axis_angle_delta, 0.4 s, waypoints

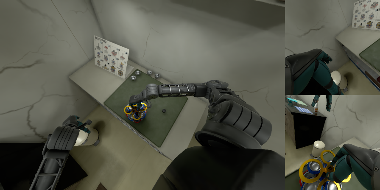R 399 -197 997, -9 15 -99, 87 49 0, 13, tips 17 25 124, 17 60 125, 7 45 63, -10 43 56. L 526 102 1107, 0 0 -100, -100 0 0, 96, tips 15 12 123, 21 -106 124, 4 -106 125, -13 -107 122. Base. Camera 201 -48 1673, 29 -35 -89, -76 -65 0

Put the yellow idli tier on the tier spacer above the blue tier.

right position: 0.0 0.0 -1.4; rotation: -0.76 -0.64 0.03 0.1; gripper: 0.0; thumb: 0.0 0.1 0.0; index: 0.0 -0.1 0.0; middle: 0.0 0.0 0.0; ring: 0.0 0.0 0.0
left position: 0.0 0.1 0.1
base: -0.1 0.0 0.0
